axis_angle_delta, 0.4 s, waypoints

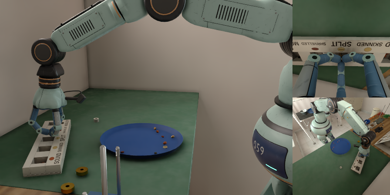R 652 -211 40, 8 -2 -100, 51 86 2, 4, tips 0 -9 132, 9 5 133, -9 5 132. Base. Camera 523 631 363, -19 -95 -25, -98 20 0

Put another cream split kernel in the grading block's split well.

position: 0.8 -0.1 -0.4; rotation: -0.15 -0.99 0.04 0.6; gripper: 0.1; thumb: 0.0 0.1 0.0; index: -0.2 -0.1 -0.2; middle: 0.1 0.0 0.0
base: 0.0 0.0 0.0
